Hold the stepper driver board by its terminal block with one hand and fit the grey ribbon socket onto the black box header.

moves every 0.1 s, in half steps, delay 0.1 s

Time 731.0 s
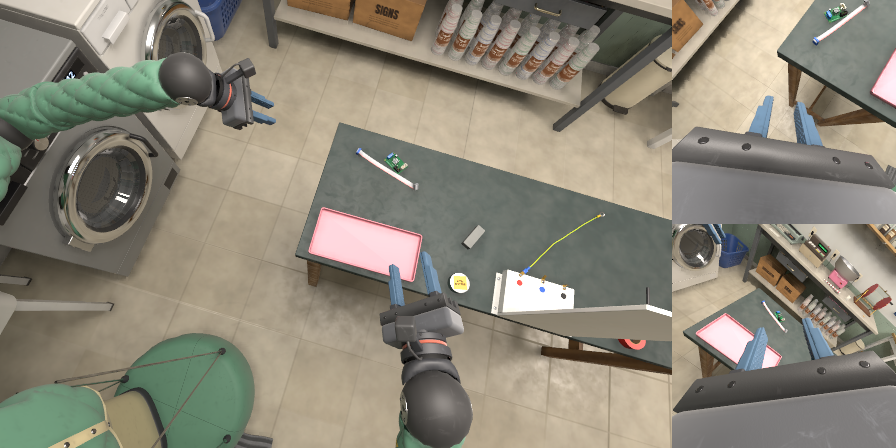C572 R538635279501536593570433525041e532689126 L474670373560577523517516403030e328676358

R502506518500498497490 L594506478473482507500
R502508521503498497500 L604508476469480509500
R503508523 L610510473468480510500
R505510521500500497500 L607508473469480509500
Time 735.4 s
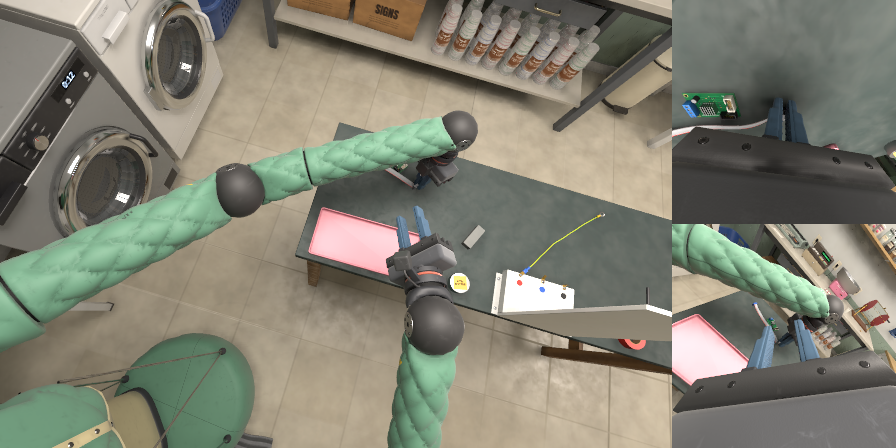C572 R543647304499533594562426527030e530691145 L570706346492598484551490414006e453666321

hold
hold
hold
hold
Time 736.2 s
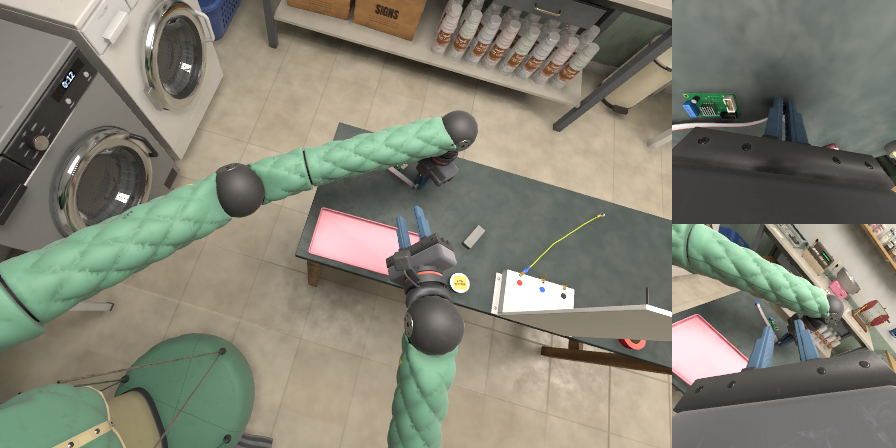C572 R543647304499533594562426527030e530691145 L570706346492598484551490414006e453666321

hold
hold
hold
hold
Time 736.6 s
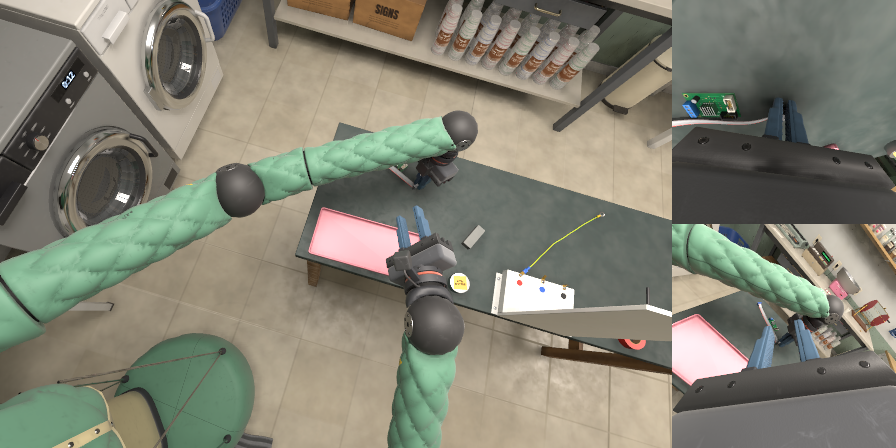C572 R543647304499533594562426527030e530691145 L570706346492598484551490414006e453666321

hold
hold
hold
hold
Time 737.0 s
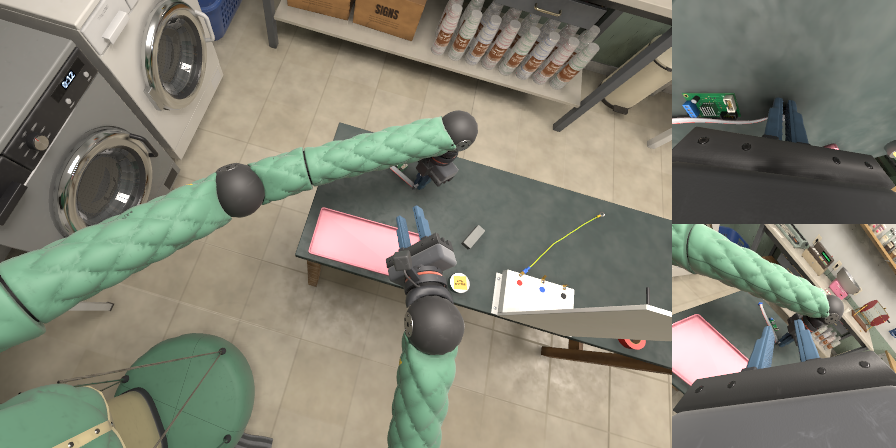C572 R543647304499533594562426527030e530691145 L570706346492598484551490414006e453666321

hold
hold
R492496500496500493500 L497474497
R484498504491498486500 L496450496
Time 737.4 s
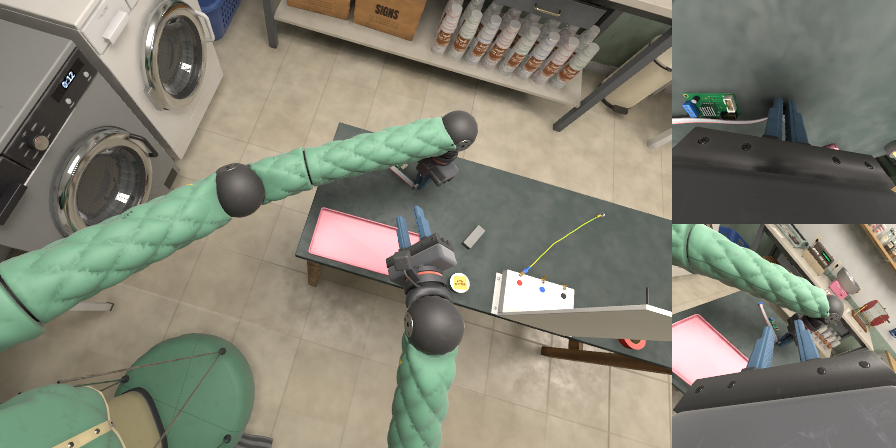C572 R543647304499534594561426527030e530691145 L570705346492598484551490414006e453666321

R477498509487498479500 L484420490494502500500
R472498512484498473500 L469410481484506502500e502468510
R470498513483496469500 L449410467476510502500e486476526
R470498513481496468500 L432416458469512503500e464470549
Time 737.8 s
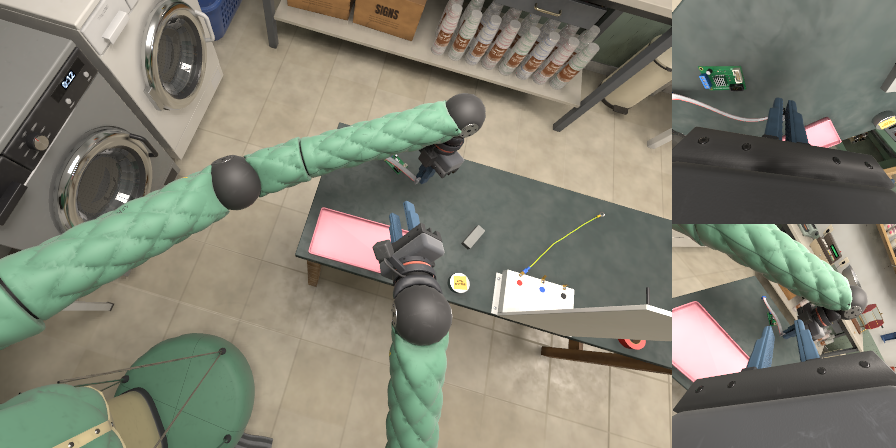C572 R539647307504543590548420536030e532686147 L566689343491597478548485414006e451663324

R473500513483496469500 L424424454465512505500e453456563
R473500513483496469500 L423422456462512505500e448446564
R475500512483496469500 L424422454462514505500e453448554
R475500514483496469500 L426422453462514505500e460456544
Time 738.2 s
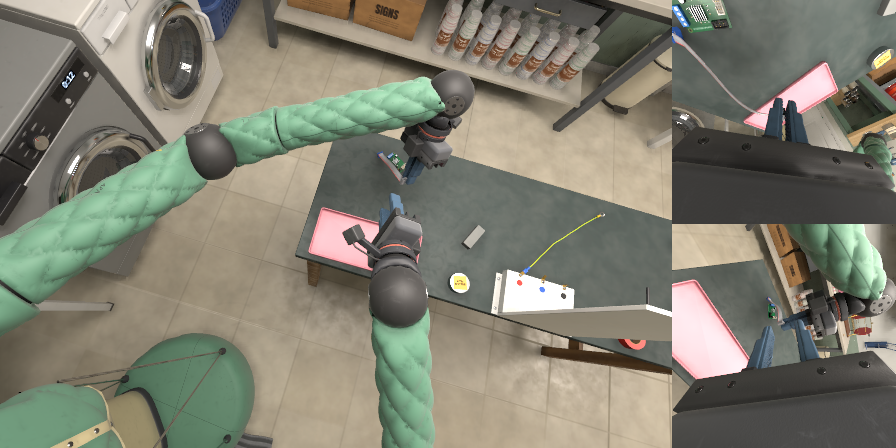C572 R533648310513553584525417549030e537675153 L549672333485588454540463416006e435654342

R482512530486498475500 L440436461470510505500e472468529
R491526547488498480500 L454452469477506503500e482478519
R501534548494498489500 L477472483487504502500
R506528540
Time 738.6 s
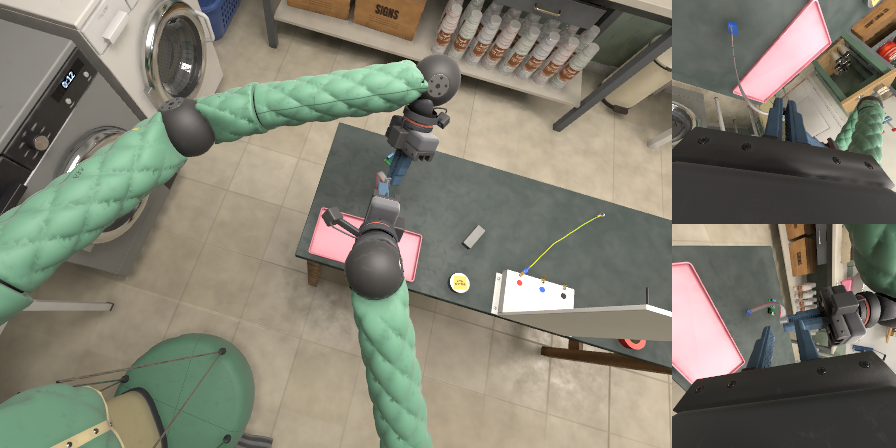C572 R530652318520558579512418556030e537671159 L539662327480579442536451421006e428649348

R507514518
R501500504500500500500
hold
hold
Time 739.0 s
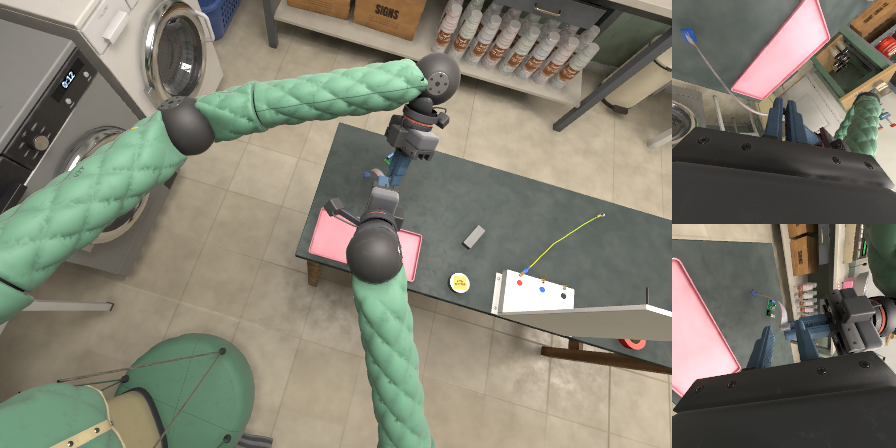C572 R532656322520558579511418557030e536671163 L539662327480579441536450421006e427649348

L497498497
hold
R501498496
R501498496
